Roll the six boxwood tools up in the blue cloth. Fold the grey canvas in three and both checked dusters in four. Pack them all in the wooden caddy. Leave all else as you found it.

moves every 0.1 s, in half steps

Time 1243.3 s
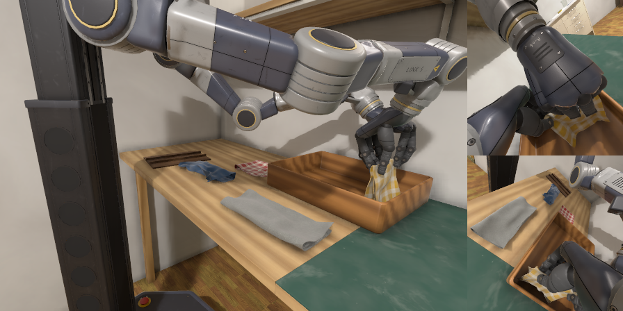C515 R584546387512598484438520576000t515535625i521549625m504549626r487547622l473549610e532496340 L604546401513598485438520576001t516465626i521449626m504450627r487453622l473451609e515522455

R486516515489500490500 L485518517488500492500
R482516518489500490500 L484516519488500492500
R481516520491500491500 L483514521491500491500
R481512522492500494500 L481514524492500494500
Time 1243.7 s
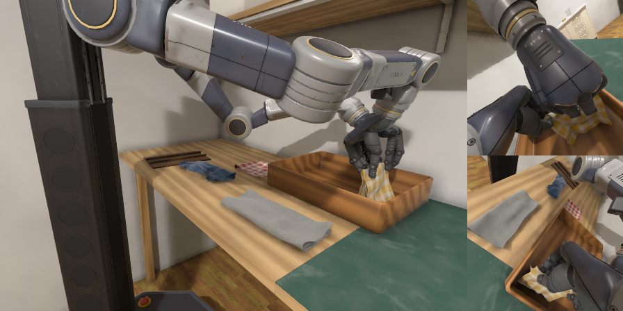C515 R581549391519595477440530574000t515535625i521549625m504549626r487547622l473549610e531499339 L601549405519596477440529574001t516465626i521449626m504450627r487453622l473451609e508530458

R478510527495500496500 L478512527494500495500
R476508531497500496500 L476510531
R473506533496500498500 L473506533496500498500
R472506535 L472504535
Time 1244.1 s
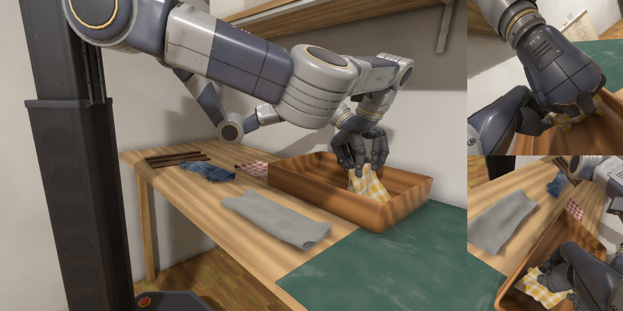C515 R577551396521594474440533573000t515535625i521549625m504549626r487547622l473549610e530501341 L596551410521594474440533573001t516465626i521449626m504450627r487453622l473451609e501535461

R474504532499500497500 L475504532498500499500
R480502523 L481504524
R489500513 L489502513
hold
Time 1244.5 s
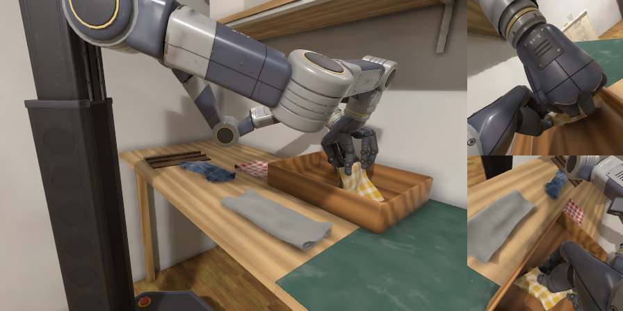C515 R573552402522594474441534573000t515535625i521549625m504549626r487547622l473549610e530502343 L593552416522594473440534573001t516465626i521449626m504450627r487453622l473451609e497538463

hold
hold
hold
L496498498
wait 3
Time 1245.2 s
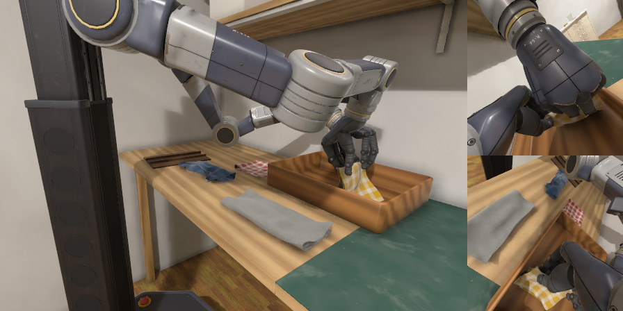C515 R573552402522594474441534573000t515535625i521549625m504549626r487547622l473549610e530502343 L593552416521594474440534573001t516465626i521449626m504450627r487453622l473451609e497538463

R492506507 L492506507
R486516515 L486514515
R483522521e499504511 L482520523
R482522523 L483524525
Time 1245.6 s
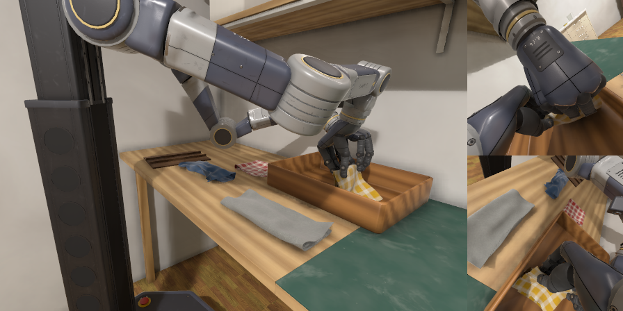C515 R571555405522594474441534573000t515535625i521549625m504549626r487547622l473549610e529504344 L590555419521594474440534573001t516465626i521449626m504450627r487453622l473451609e494540463

R482522523 L484524523
R484524519 L484526519
R485526517502500501500 L487524518502500501500
R488526516503500504500 L488524516504500502500
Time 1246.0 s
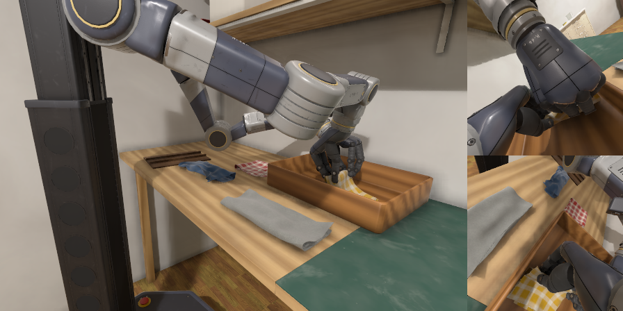C515 R569560409522594474441534573000t515535625i521549625m504549626r487547622l473549610e528506346 L588560423521594474440534573001t516465626i521449626m504450627r487453622l473451609e490542464

R489524513503500504500 L489524513504500502500
R490524511504500502500 L490526511505500504500
R491524509505500503500 L491524509505500504500
R493522505506500505500 L492522507505500504500
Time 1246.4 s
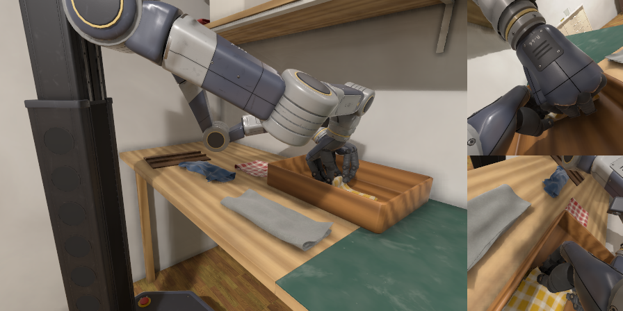C515 R567566412519595476440531574000t515535625i521549625m504549626r487547622l473549610e527509348 L586566426519595476440530574001t516465626i521449626m504450627r487453622l473451609e488543464

R494520504505500504500 L496520505505500503500
R496516505505500503500 L496516503505500503500
R496508503 L496508500
hold
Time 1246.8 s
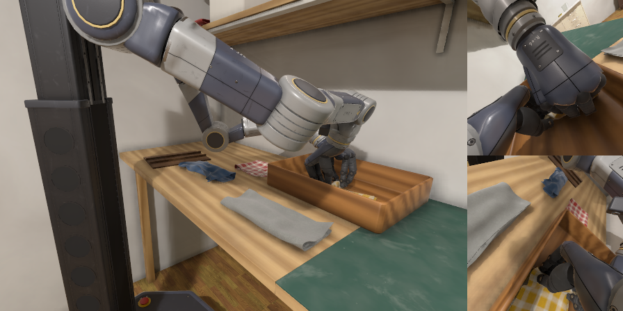C515 R566570413516597480439526575000t515535625i521549625m504549626r487547622l473549610e526511349 L585570427516597480439526575001t516465626i521449626m504450627r487453622l473451609e488543464

L498498499
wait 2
Rt501513496i500496498m500498498r500503500l499503500 Lt500486496i500505498m500503497r500497500l499497501
Rt500505498i500504500m500505499r500507500l499507500 Lt499494497i500497499m500495498r500490501l499494501
Rt500500499i500509500m500510499r500508499l498511500 Lt499500499i500492500m500489500r500491500l499488501
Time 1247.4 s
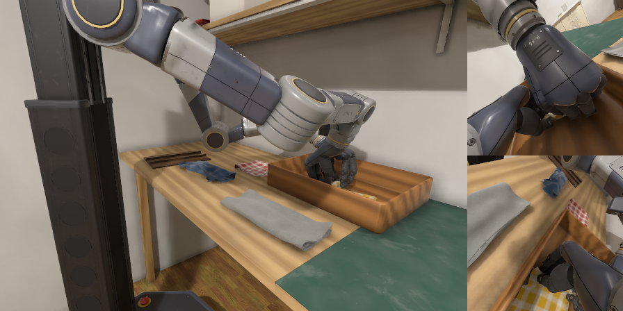C515 R566570413516597480439526575000t515536625i521551625m504551626r487550622l472552610e526511349 L585570427517597480439526575001t516464625i521448626m503448627r487450622l472449609e488543464

Ri500511501m500509499r501507500l500509500 Lt499502499i500490500m501492498r500490499l500491500
Rt500497500i500508500m500507500r500507500 Li500493500m501495499r500494499
Rt500498500i500503500m500503500l501503500 Li500498500m500499499l501497499
Ri500499499m501500500 Li500501500
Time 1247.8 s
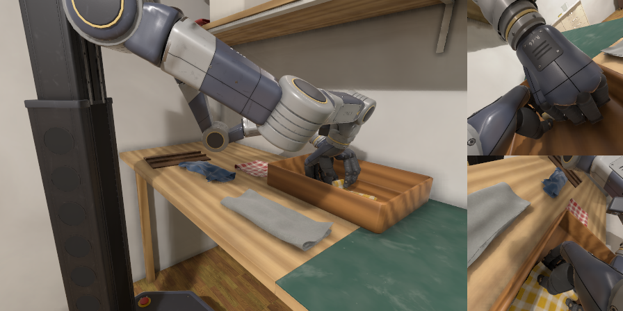C515 R566570413516597480439526575011t515534624i521561626m504560625r487559622l472561610e526511349 L585570427517597480439526575011t515466624i521439626m504440625r487440621l472440609e488543464

Rm500499500 Li500502500m500501500
Ri500499500
Rt500495500i500505500m500505500r500505500l500505500 Lt500504500i500496500m500496500r500496500l500495500
Rt500494500i500506500m500506500r500506500l500506500 Lt500506500i500494500m500494500r500494500l500494500
L497498501
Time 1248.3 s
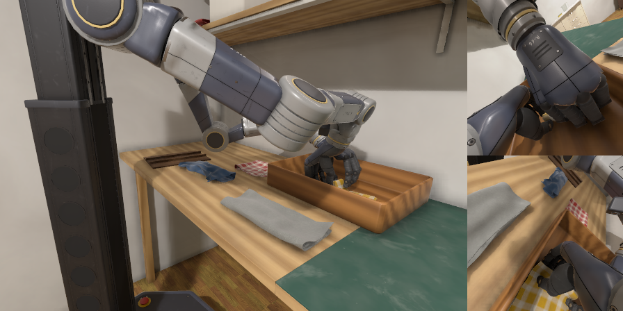C515 R566570413516597480439526575018t515531624i521563625m504563625r487564622l473565610e526511349 L585570427517597480439526575016t515469624i521437626m504437625r487437621l473435609e488543464

hold
hold
R498496499 L498496499
R497494501t500495500i500504500m500504500r500504500l500505500 L498494499t500504500i500497500m500496500r500497500l500496500
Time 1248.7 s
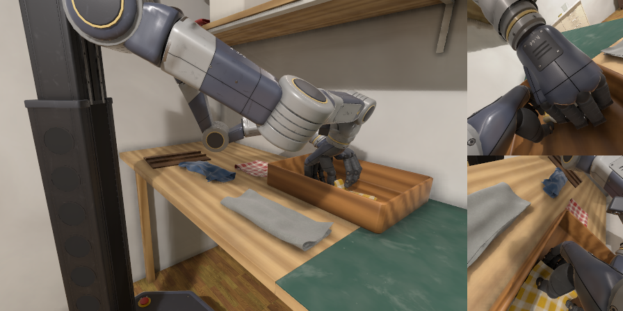C515 R566570413516597480439526575022t515528624i521565625m504565625r487566622l473568610e526511349 L585570427516597480439526575022t515471624i521435626m504435625r487434621l473433609e488543465

R496492500t500491500i500509500m500509500r500509500l500509500 L497492501t500509500i500491500m500491500r500491500l500491500
R496490500 L497492501
R498488499 L497488501
R497486501 L497484501l500498500
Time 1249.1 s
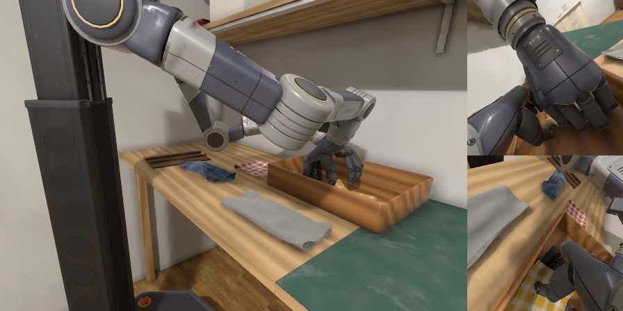C515 R565568414516597480439526575039t515520624i521574625m504574625r487574622l473576610e526511349 L585568427517597480439526575039t515480624i521426626m504426625r487426622l473424609e488543465

R496482503 L496482503
R495478502 L495478502
R494472504 L494472504
R494464504 L493464505
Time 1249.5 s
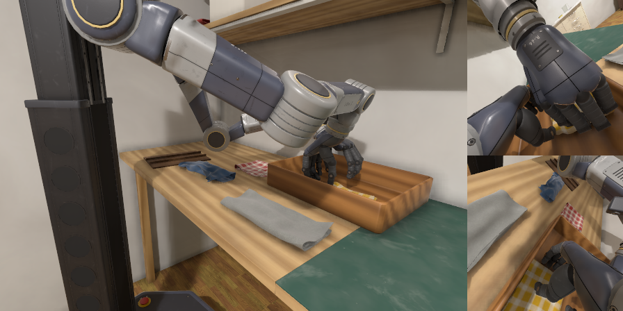C515 R565563415517597480439526575040t515520624i521574625m504574625r487575622l473576610e527509348 L584563428517597480439526575040t515480624i521426626m504426625r487425622l473423609e488542465

R491450509e511476501 L491452509502500501500
R490442511502500501500e513472500 L490440511
R490444511 L490442511501502503500
R490454506501500503500 L491454509
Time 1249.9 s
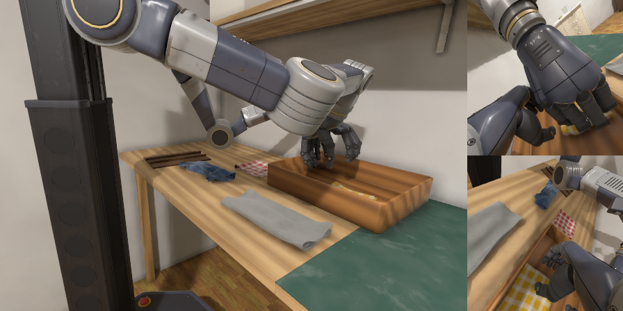C515 R563551417516597481439525575040t515520624i521574625m504574625r487575622l473576610e529504348 L582551431515597481439525575040t515480624i521426626m504426625r487425622l473423609e491541467

R493474505 L494474504502500501500
R497490501
hold
hold
hold
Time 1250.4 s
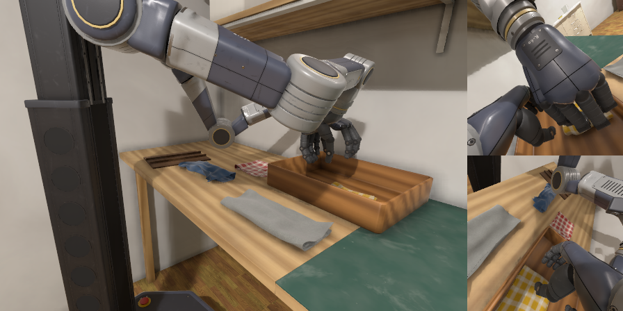C515 R563549417515597481439524575040t515520624i521574625m504574625r487575622l473576610e530503349 L582549431515597481439524575040t515480624i521426626m504426625r487425622l473423609e492540467

L498498499
R491498509t500498500i500502500m500502500r500502500l500502500 L491496509t500502500i500498500m500498500r500498500l500498500
R479496525 L479496525
R466494539 L467494540
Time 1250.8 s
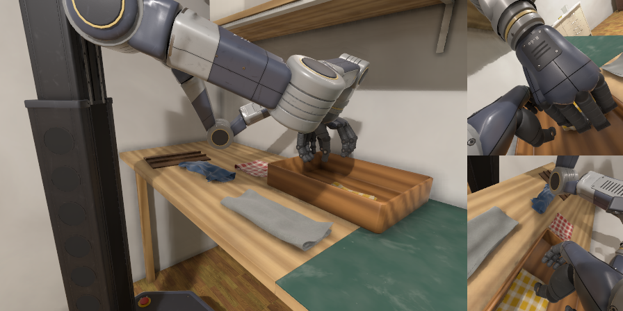C515 R561549420515597481439524575042t515518624i521576625m504576625r487576622l473578610e530503350 L580549434515597481439524575042t515482624i521424626m504424625r487424622l472422609e491541468

R458492551 L459492551
R452490557 L454490558
R448490561 L451490560
R447492563 L450492562
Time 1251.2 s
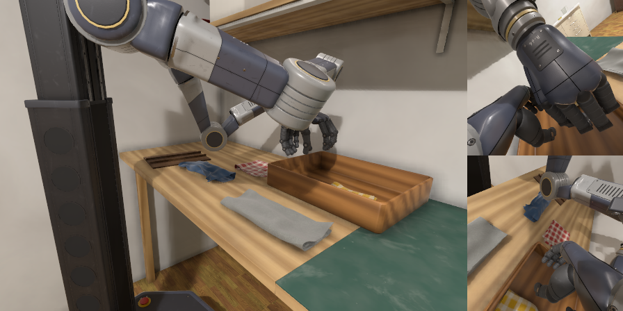C515 R550547434515597481439524575044t515518624i521576625m504576625r487577622l473578610e529504357 L569547448516597481439525575043t515482624i521424626m504424625r487423622l472422609e484544470

R449492564e499490544 L447494563
R450494562 L447494563
R451496560 L451496560
R451500560 L451500560
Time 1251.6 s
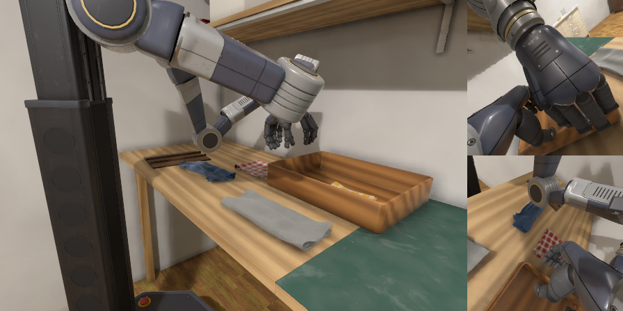C515 R540546447515597481439525575044t515518624i521576625m504576625r487577622l473578610e528502367 L559546460516597481439525575043t515482624i521424626m504424625r487423622l472422609e478545471

R449502560 L450504562
R447506563 L449506564
R445510567 L445510567
R443514568e479490561 L444514569500500500500
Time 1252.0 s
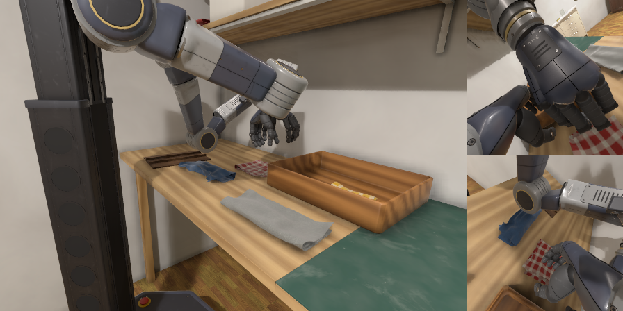C515 R527548463515597481439524575044t515518624i521576625m504576625r487577622l473578610e525502379 L547548477516597481439525575043t515482624i521424626m504424625r487423622l472422609e474546472

R443516568501500498500 L445516567
R446514565 L446516565
R448516561500500500500 L450516562
R452516557 L454514558500500500500e488496521
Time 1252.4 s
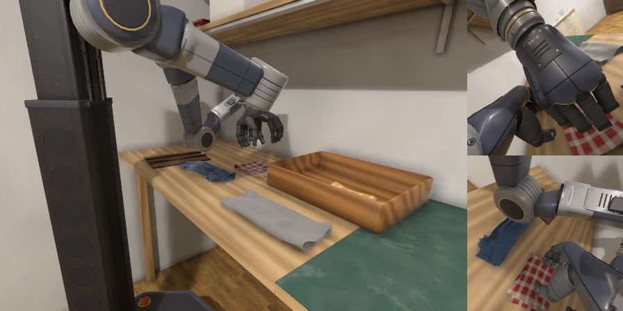C515 R517551476515597480439525575044t515518624i521576625m504576625r487577622l473578610e518500393 L537552490516597481439525575043t515482624i521424626m504424625r487423622l472422609e471547474

R458514551501500498500 L457514552e477496529
R464510542 L463512544e474496532
R470508534 L471508533500500500500e477496529
R481504522 L481504520e484496519
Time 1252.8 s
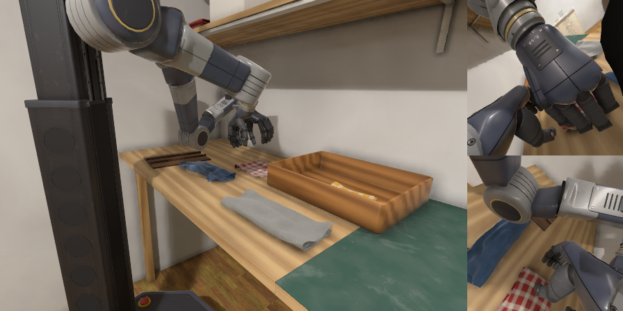C515 R509554486516597480439526575044t515518624i521576625m504576625r487577622l473578610e510498403 L529554500517597480439526575043t515482624i521424626m504424625r487423622l472422609e466546480

L492502507
hold
R499500497500500500500 L499498497
hold
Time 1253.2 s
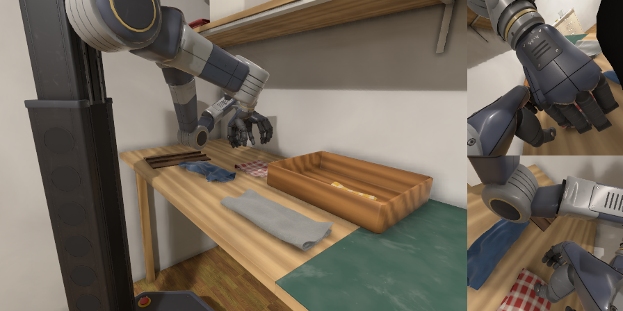C515 R509555488516597480439526575044t515518624i521576625m504576625r487577622l473578610e509498404 L528555501517597480439526575043t515482624i521424626m504424625r487423622l472422609e465546481

R496498498
R497506496t500504500i500495500m500495500r500495500l500497500 L499506497t500499500i500502500r500505500l500505500
R500518491 L500518491502502501500t501494499i500504499m500502499
R500530487502502501500t500501500i500499500m500499500l500496500 L500530487t500497500i500504500m500503500r500503500
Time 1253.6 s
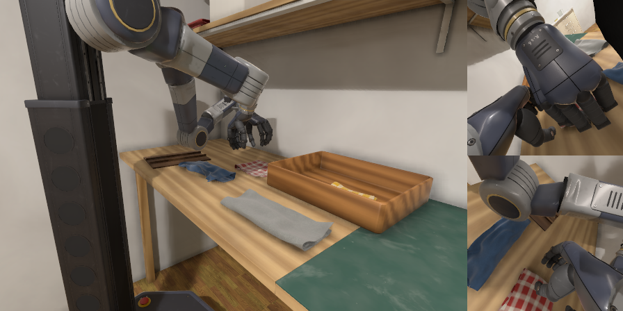C515 R509557487516597480439526575037t515520624i521573625m504573625r487573622l473576610e509499404 L528557501516597480439525575041t515481624i521426626m504424625r487427622l472425609e464546480

R500540487504502502500t500504500i500499500m500499500 L501538485501502503500t500498500i500502500m500501500r500501500
R502542487504502502500t500501500i500499500 L501540485503502504500t500494499i500504499m500502500
R501538489504502502500t500503500m500498500 L502538487t500501500i500501500m500500501
R501532489t501507499i500495499m500497499 L500532491504500502500t500496500i500503500m500502500
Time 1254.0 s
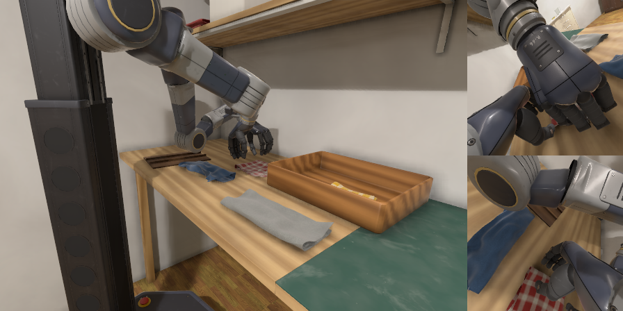C515 R509566485514597482440523577034t515523624i521571625m504571625r487572622l473574610e510504400 L528567498514597482440523576034t515477624i521429625m504426625r487428621l472426609e463548476

R500526491502500501500t500500501i500499500m500499500 L499526493t500502501i500499500m500502500
R499522493502500501500t500498500i500501500 L501522494t500497500i500501500
R500520496502500501500i500502501 L503520495502500501500t500502500i500499500
R502518496502500501500t500498500m500501500 L500516496
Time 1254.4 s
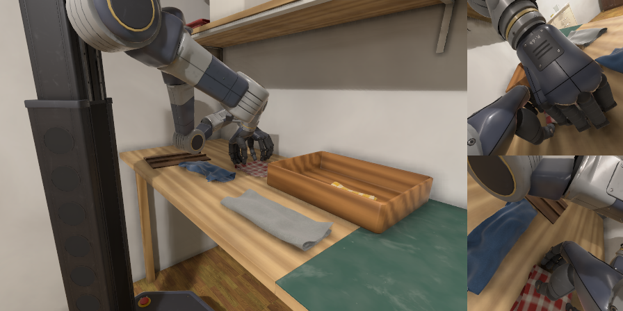C515 R510572484513598483440522577034t515523624i521571625m504571625r487572622l473574610e509507399 L529572497513598483440521577032t515476624i521430625m504428625r487428621l472426609e462548474

R500514496 L499512497
R499508497 L499508497
hold
hold
hold
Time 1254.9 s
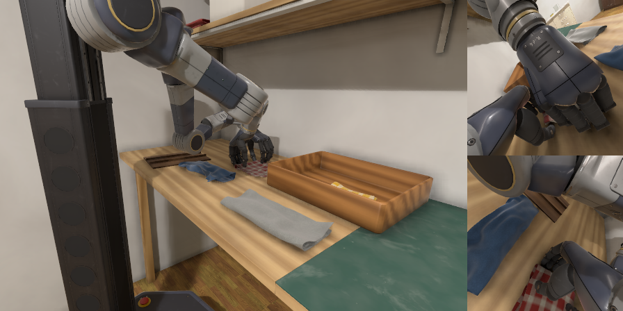C515 R510574484513598483440521577034t515522624i521571626m504571625r487572622l473574610e508508399 L529574497513598483439521577034t515478624i521429625m504428625r487428621l472426609e462548473

R500498496505500504500t500503500i500498500m500499500r500498500l500498500 L499500497505500503500t500499500i500501500r500506500l500505500
R500500496508500506500t500507499i500495499m500498500 L499500497509500504500t501494500i500503500m500502500
R500500496510500507500t500502500i500498500m500499500 L500500496510500507500t500499500i500501500m500501500
R498502495508500506500t500506499i500496499m500498499r500496500l500495500 L500500496510500507500t500495500i500503500m500502500r500502500l500503500
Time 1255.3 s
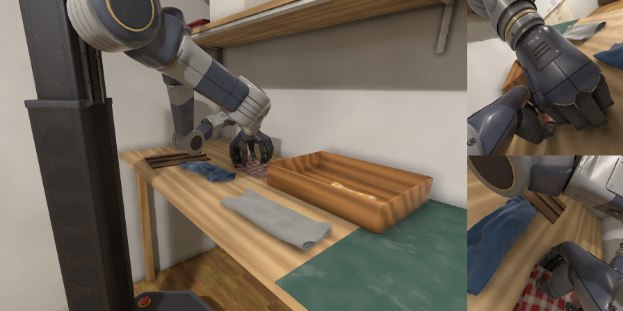C515 R510574484509599488439515578027t515527624i521568625m504570625r487570622l473572610e509510396 L529574497509599488439515578029t515474624i521431625m504429625r487433621l472431609e462548473

R500502496506500505500t500498500i500501500m500499500r500496500 L501500498506500505500i500504500m500505500l500501500
R499500497506500505500t500503500i500498500m500499500e506502492 L501500498505500504500
Rt500500501m500498501 L499500497t500499500i500501500m500501500r500503500l500503500
R499500497504500502500t500501500i500499500m501500500r500497500l500498499 L499498497504500502500t500494499i500503499m500501499r500504500l500504500
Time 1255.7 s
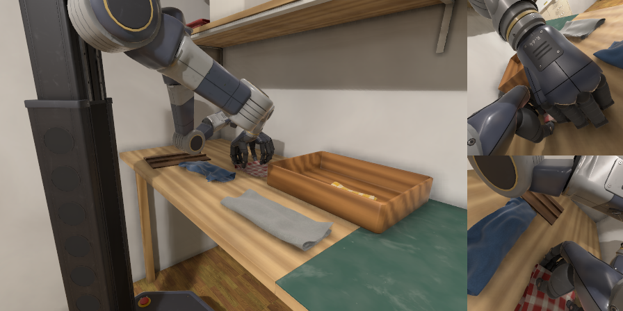C515 R510574484506600492439510578025t515528624i521566625m504569625r487566622l473568610e511511394 L529574497506600492439510578023t515472624i521435625m504434625r487435622l472433609e462548473

Rt500507498i500496499m500498499r500496500l500497499 Lt501489497i500506498m500502499r500504500l500504500
Rt501512497i500493499m500496499r500496500l500496500 Lt501489497
Rt501511497i500494499
L498500499i499502500m500502500r500501500l500501500
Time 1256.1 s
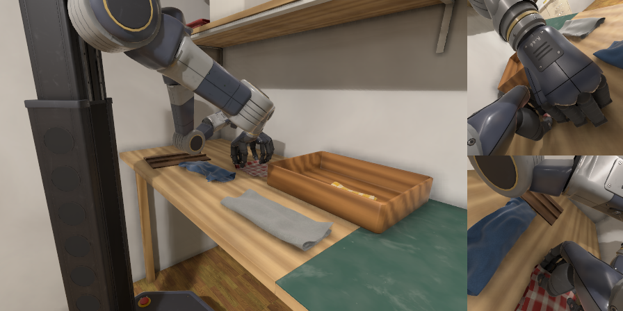C515 R510574483505600493438508578011t516537622i521561624m504565624r487562622l473564609e511512394 L529574497505600493438509578009t516462621i521440624m504435624r487438622l472436609e462548473

Rt500505499i500497499m500498500r500498500l500498500 Lt500497500r500501500
Li500502500r500502500l500501500
Rm500498499r500498500l500498500 Lt500497500i500503500m500502500l500502500
Rt500504499i500496499r500498500 Lm500502500r500502500l500502500
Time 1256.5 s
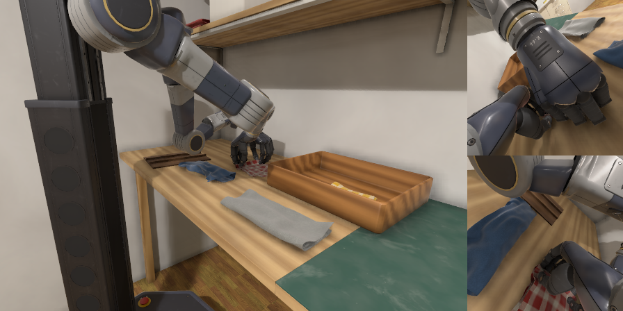C515 R510574483505600493438509578006t516540621i521560624m504563624r487559622l473561609e511512394 L529574497505600493438509578005t516459622i521442624m504438624r487441622l472439609e462548473

Rm500498500l500498500 Lt500497499i500503499r500502500l500503500
Lt500497499i500504499m500503499r500502500
Lr500502500
Ri500497500m500499500r500499500 Lm500502500
Rt500503500m500499500l500499500 Lt500497499l501501500
Rr500499500 Lt500496499r500501500
Ri500496499m500498500r500498500l500498500 Li500503499m500502499
Rt500504499i500495499 Lr500501500l500501500
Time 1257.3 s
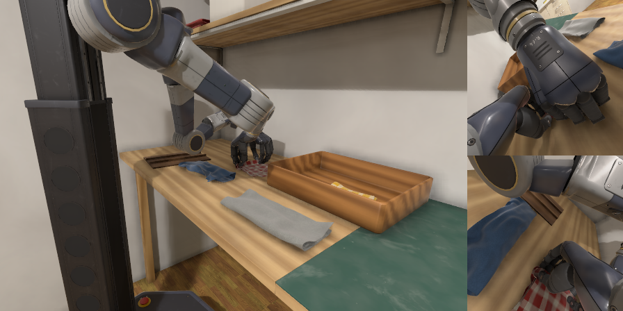C515 R510574483505600493438509578003t516542622i521559625m504561624r487558622l473559609e511512394 L529574497505600493438509578002t516459621i521443624m504439625r487443622l473441609e462548473

Rm500497500r500498500l500498500 Lt500496499i500504499
Ri499495498r500498500 Lm500502500
Rt500505498i499494498l500498500
Rm500498499 Lr500501500l500501500
Rr500499500 Lt500495499
Li499505499m500502499
R499502497 Lr500501500
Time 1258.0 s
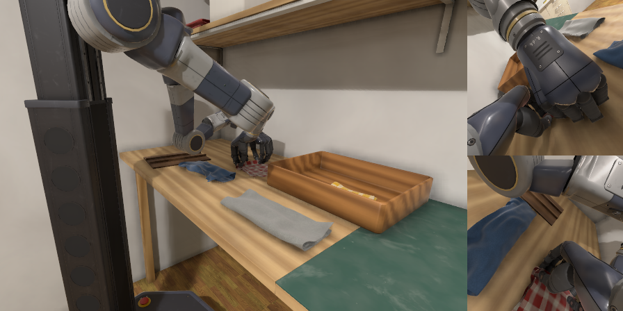C515 R510574483505600493438509578001t515542622i520558625m504558625r487554622l473556609e511512394 L529574497505600493438509578001t516458622i521443625m504440625r487445622l473443609e462548473

Lt500495498m500503499l500501500
Lt500494498i500506498r500501500
Lm500503499r500501500l500501500
hold
Ll500501500
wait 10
R499494497498500499500 L499496497
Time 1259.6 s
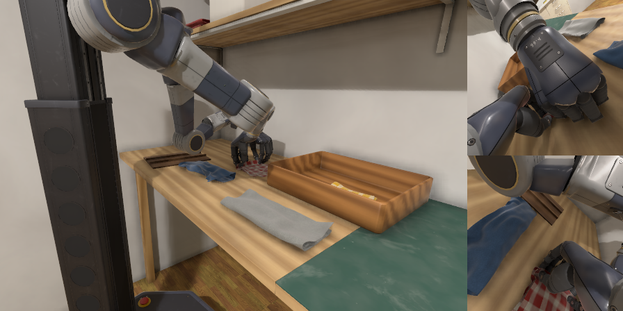C515 R510575483505600493438509578001t516542622i520558625m504558624r487554622l473556609e511512394 L529574497505600493438509578001t516458622i521443625m504441625r487446622l472445609e462548473

R500486496 L499488497498500499500
R499482497499500497500 L499482497
R499480497 L499480497499500497500m500502500
R500476496498500499500 L500476496499500497500r500501500
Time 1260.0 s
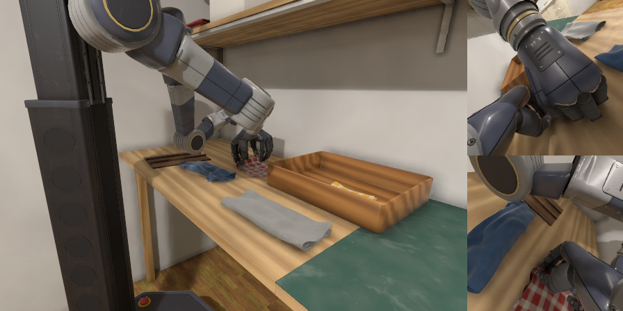C515 R510572483506599492438510578001t515542622i520557625m504558624r487554622l473556609e512511393 L529572497506600492439510578000t516458622i521443625m504442624r487446622l472445609e463548474

R501472494496500498500 L501472494496500498500
R502470492 L502470492496500498500t500493498i500506498m500502499
R502470492497500496500 L502470492497500496500
R501474494 L503474495
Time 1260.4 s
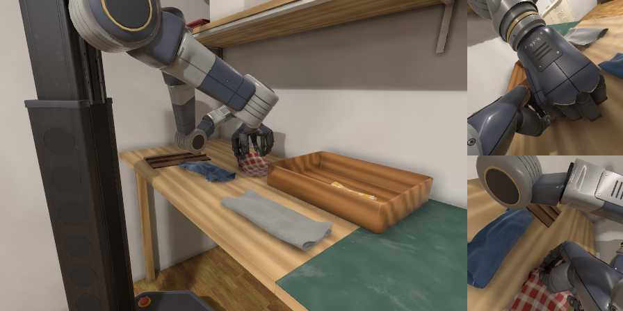C515 R511565482508599490439513578001t515542622i520557625m504558624r487554622l473556609e514509393 L530565495508599490439513578000t516458623i521443625m504442625r487447622l472445609e464548475

R500478496498500499500 L502480496498500499500i499507498m501503499l500501500
R500488496 L500488496r500501500
hold
Lt500492497
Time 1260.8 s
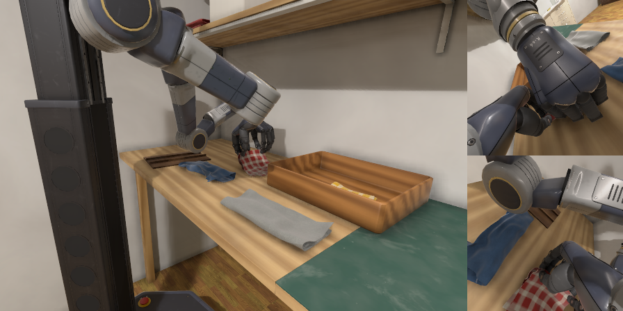C515 R511563481508599489439514578001t515542622i520557625m504558624r487554622l473556609e514507393 L531563495509599489439514578000t516458623i521443625m505443625r487448622l472446609e464548476

hold
R499496497 L499498497
R504484491 L504486491
R511470483 L511472483
R514462476 L513460477
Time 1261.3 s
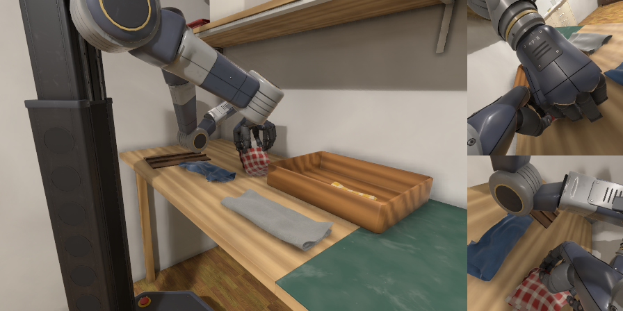C515 R513559479508599489439514578001t515542622i520557625m504559624r487554622l473556609e516507391 L532559493508599489439514578000t516458623i521443625m505443625r487448622l472446609e465547476

R516456472 L515454474
R516454472e522482477 L518454473
R515454474 L518454473
R515456474 L516454472
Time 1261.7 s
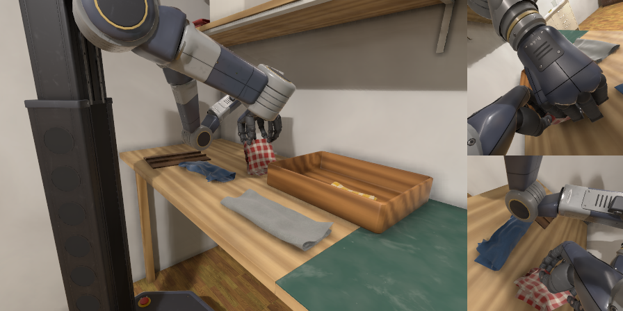C515 R517550474509599489439514578001t515542622i520557625m504559624r487554622l473556609e521504386 L536550488508599489439514578000t516458623i521443625m505443625r487448622l472446609e469546479

R518456473502500501500 L515456474502500501500e516490521
R518456473504500502500 L517456475504500502500e516486530
R515456474503500504500 L515458474504500502500e516484535
R514460476505500504500 L514460476503500504500e516482536
